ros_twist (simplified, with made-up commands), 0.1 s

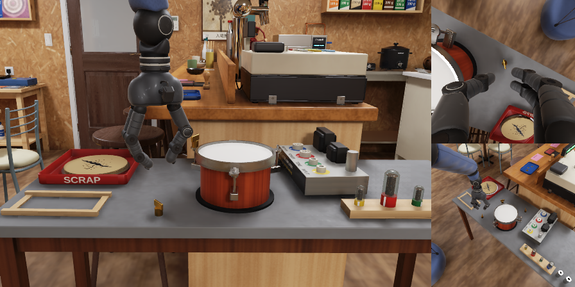R 330 -744 135, 0 0 -100, 15 99 0, 31, tips 0 -27 176, 15 26 178, -15 26 178. Base. Camera -358 -455 369, 82 -51 -27, -53 -85 1

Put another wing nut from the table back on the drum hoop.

twist: {linear: {x: -0.010, y: 0.015, z: -0.113}, angular: {x: 0.02, y: 0.01, z: 0.62}}
gripper: {position: 0.031}
thumb: {thumb_x: 0.000, thumb_y: 0.000, thumb_z: 0.000}
index: {index_x: 0.000, index_y: 0.000, index_z: 0.000}
middle: {middle_x: 0.000, middle_y: 0.000, middle_z: 0.000}
cmd_vel: {linear: {x: 0.000, y: 0.000}, angular: {z: 0.00}}
